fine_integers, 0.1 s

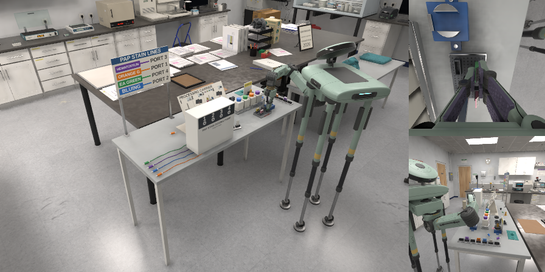R 317 346 958, -1 0 -100, -87 -49 1, 5. Base. Camera -1585 1237 2023, 82 -16 -55, -20 -98 -1
31687,34550,95784,27026,-15847,-85,549,0,0,0

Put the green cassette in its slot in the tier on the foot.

31673,34551,94920,27034,-15855,-82,1,-29,0,1
